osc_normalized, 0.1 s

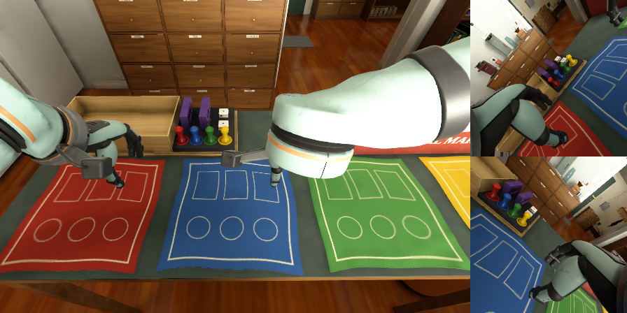R 515 -72 92, 1 0 -100, 99 -15 1, 51, tips 13 8 105, 18 71 106, 4 71 106. L 492 180 122, 0 0 -100, -99 10 0, 51, tips 12 -7 104, 18 -71 106, 3 -71 105. Base. Head 0 28. Camera 267 1 401, 66 0 -75, 0 -100 0

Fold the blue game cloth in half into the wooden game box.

[-0.040, -0.028, -0.019, 0.000, -0.001, 0.042, -0.27, 0.000, 0.000, 0.000, 0.000, 0.000, 0.000, 0.000, 0.000, 0.000, -0.004, -0.082, -0.038, 0.002, -0.001, 0.021, -0.28, 0.000, 0.000, 0.000, 0.000, 0.000, 0.000, 0.000, 0.000, 0.000, 0.000, 0.000, 0.000, 0.000, 0.000]
